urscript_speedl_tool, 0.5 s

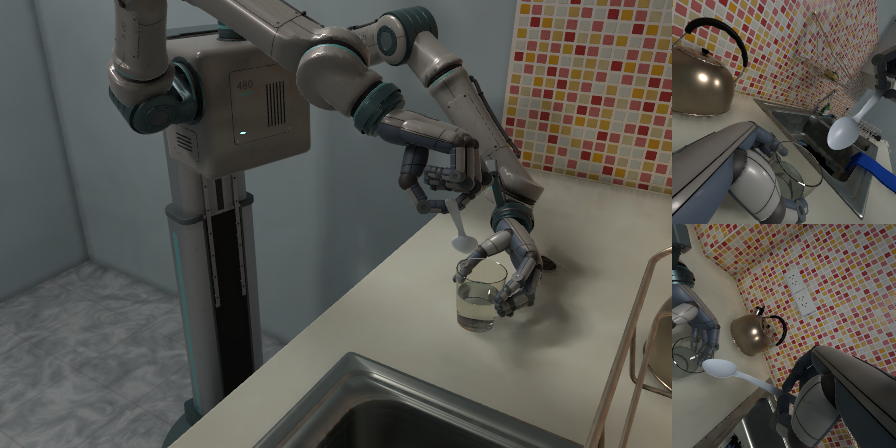R 135 288 605, 18 88 -43, 96 -26 -14, 0, tips 17 36 104, 19 56 103, 7 34 77, -9 29 70, -18 31 62. L 204 443 697, -75 40 -53, -58 0 82, 58, tips 16 -10 123, 21 -84 123, 4 -82 123, -13 -79 119, -27 -78 107. Camera 502, 0 44 90, 100 0 0

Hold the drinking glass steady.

speedl(in_tool([0.029, 0.043, -0.023, -0.06, -0.22, 0.00]), a=5) # right
rq_move(254) # right
set_thumb([0.000, 0.000, 0.000]) # right
set_index([0.000, 0.000, 0.000]) # right
set_middle([0.000, 0.000, 0.000]) # right
set_ring([0.000, 0.000, 0.000]) # right
set_little([0.000, 0.000, 0.000]) # right
speedl(in_tool([0.000, 0.000, 0.000, 0.00, 0.00, 0.00]), a=5) # left
rq_move(135) # left
set_thumb([0.000, 0.000, 0.000]) # left
set_index([0.000, 0.000, 0.000]) # left
set_middle([0.000, 0.000, 0.000]) # left
set_ring([0.000, 0.000, 0.000]) # left
set_little([0.000, 0.000, 0.000]) # left
